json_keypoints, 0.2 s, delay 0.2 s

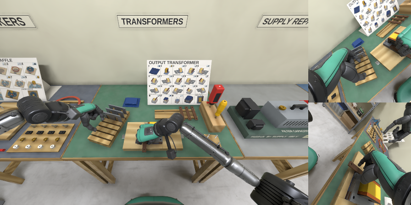R 360 43 61, 18 7 -98, -4 100 7, 14, tips 15 26 124, 15 68 125, 6 43 73, -10 40 65, -21 38 58. L 397 244 169, -4 -17 -98, -97 26 -1, 26, tips 15 -18 125, 15 -75 126, 6 -43 74, -10 -40 66, -22 -39 60. Base. Head 0 42. Camera 100 0 584, 72 0 -70, 0 -100 0
{"right": {"points": [338.7, 34.4, 178.5, 360.4, 26.3, 59.6, 359.1, 60.0, 61.8], "thumb": [15.2, 26.4, 123.9], "index": [15.3, 67.8, 125.3], "middle": [6.4, 42.7, 73.4], "ring": [-9.6, 39.7, 64.6], "little": [-21.3, 38.1, 58.0]}, "left": {"points": [401.3, 264.5, 287.1, 374.6, 249.7, 168.8, 419.0, 237.9, 169.2], "thumb": [15.5, -18.3, 124.5], "index": [15.2, -75.2, 125.7], "middle": [6.0, -43.2, 74.0], "ring": [-9.7, -40.0, 65.7], "little": [-21.5, -38.8, 59.6]}, "base": [0.0, 0.0, 0.000], "head": [-0.003, 0.733]}

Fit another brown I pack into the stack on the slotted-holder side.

{"right": {"points": [301.9, 32.7, 186.6, 323.1, 21.9, 67.7, 323.7, 56.7, 69.8], "thumb": [15.2, 25.6, 123.9], "index": [15.2, 67.3, 125.2], "middle": [6.6, 42.7, 73.8], "ring": [-9.6, 40.7, 65.6], "little": [-21.1, 39.1, 58.8]}, "left": {"points": [401.2, 264.6, 287.2, 374.6, 249.7, 168.9, 418.8, 237.9, 169.2], "thumb": [15.4, -18.5, 124.5], "index": [15.1, -74.9, 125.7], "middle": [5.8, -43.0, 73.9], "little": [-21.4, -38.8, 59.6]}, "base": [0.0, 0.1, 0.000]}
